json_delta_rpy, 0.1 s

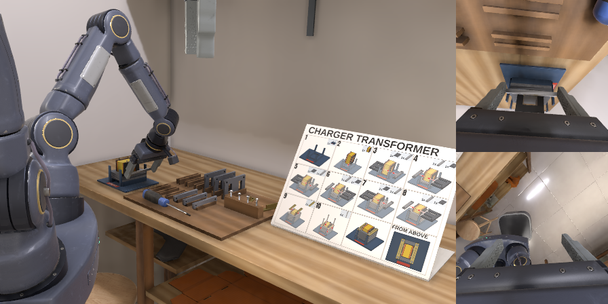R 346 -279 481, 0 0 -100, 0 -100 0, 110. L 280 551 61, -34 47 -82, -81 -59 0, 96. Base. Camera 260 -889 493, 20 95 -25, 98 -20 3

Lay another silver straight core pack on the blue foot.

{"left": {"position": {"x": -1.2, "y": 1.9, "z": -1.5}, "rotation": {"roll": 0.0, "pitch": 0.1, "yaw": -0.9}, "grip": 0.83}}
